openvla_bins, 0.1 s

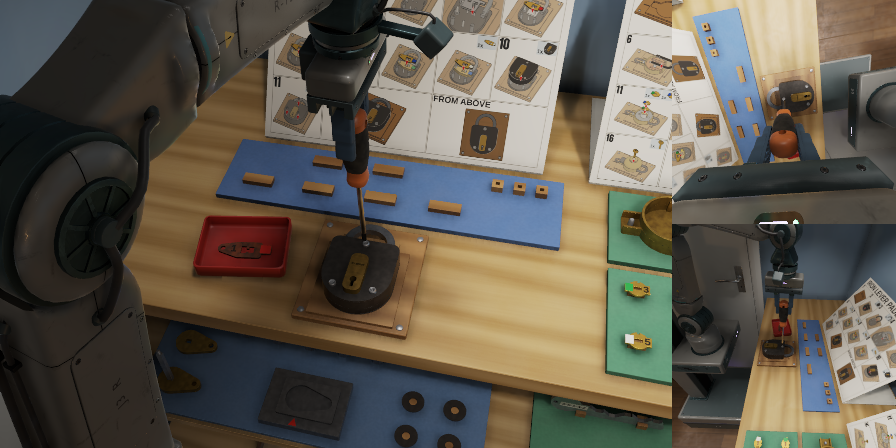R 17 -94 764, 6 66 75, -33 72 -61, 31. Camera 1584, -6 -66 -75

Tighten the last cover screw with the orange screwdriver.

128 129 127 126 101 97 52
